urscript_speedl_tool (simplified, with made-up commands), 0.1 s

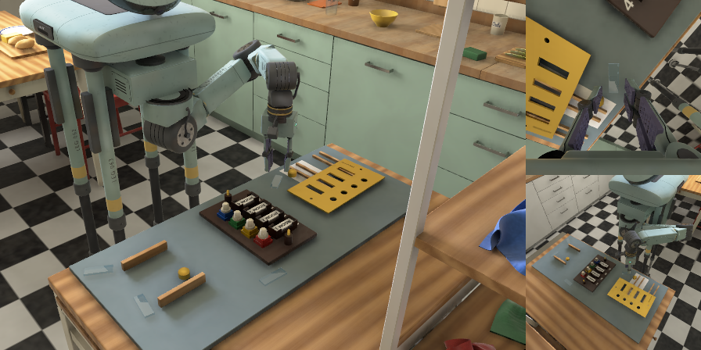R 51 702 1197, 0 100 0, -97 0 26, 36. Base. Camera 770, 1 53 85, 100 -1 0

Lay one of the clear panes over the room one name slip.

speedl(in_tool([0.000, 0.000, 0.025, 0.00, 0.00, 0.00]), a=5)
rq_move(178)
set_base([0.000, 0.000, 0.00])
